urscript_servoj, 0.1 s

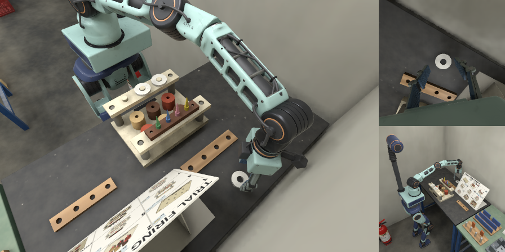R joints -13 78 -46 32 46 80 -50, 730 21 57, 0 0 -100, 64 -77 0, 76. Torso joints 407. Base. Camera 751 -252 628, -38 39 -84, 69 73 3
servoj([-0.2276, 1.3561, -0.8096, 0.5573, 0.7996, 1.3962, -0.8694])
rq_move(114)
set_torso([0.407])
set_base([0.000, 0.000, 0.0000])

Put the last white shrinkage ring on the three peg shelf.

servoj([-0.2302, 1.3529, -0.7852, 0.5764, 0.7784, 1.3691, -0.8709])
set_torso([0.405])
